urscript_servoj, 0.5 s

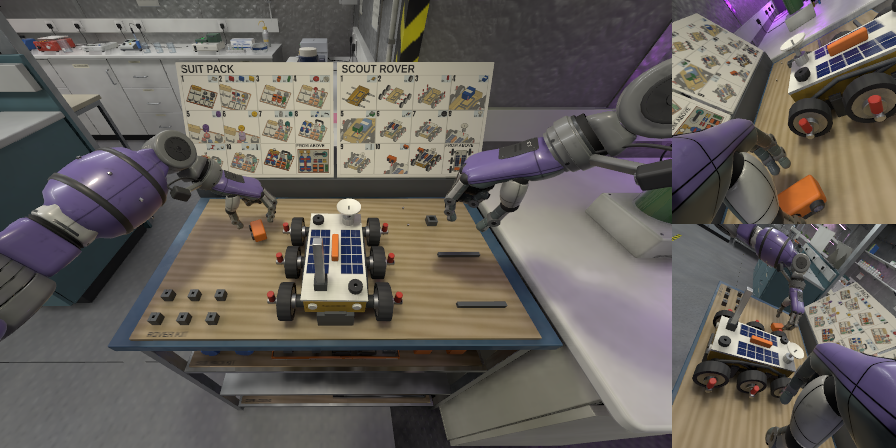R joints 114 73 -80 116 106 -63 -23, 448 -212 1055, 3 0 -100, 45 89 2, 17, tips 15 24 125, 15 69 125, 7 43 73, -10 41 66. L joints 86 41 -55 71 91 -69 -47, 597 200 911, 0 0 -100, -43 91 0, 56, tips 15 -12 124, 24 -82 126, 6 -82 125, -10 -40 66. Torso joints 437. Base. Head 0 45. Camera 165 0 1324, 71 0 -70, 0 -100 0
servoj([1.9907, 1.2803, -1.3896, 2.0206, 1.8578, -1.0925, -0.4008]) # right
rq_move(210) # right
set_thumb([0.015, 0.024, 0.125]) # right
set_index([0.015, 0.069, 0.125]) # right
set_middle([0.007, 0.043, 0.073]) # right
set_ring([-0.010, 0.041, 0.066]) # right
servoj([1.4969, 0.7222, -0.9674, 1.2309, 1.5905, -1.2010, -0.8265]) # left
rq_move(107) # left
set_thumb([0.015, -0.012, 0.124]) # left
set_index([0.024, -0.082, 0.126]) # left
set_middle([0.006, -0.082, 0.125]) # left
set_ring([-0.010, -0.040, 0.066]) # left
set_torso([0.437])
set_base([0.000, 0.000, 0.0000])
set_head([0.0010, 0.7795])

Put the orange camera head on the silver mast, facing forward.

servoj([1.9339, 1.3214, -1.4048, 1.9721, 1.8575, -1.0621, -0.4602]) # right
rq_move(211) # right
set_thumb([0.015, 0.025, 0.125]) # right
set_middle([0.007, 0.043, 0.074]) # right
set_ring([-0.010, 0.041, 0.065]) # right
set_middle([0.006, -0.083, 0.125]) # left
set_base([0.000, 0.000, 0.0002])
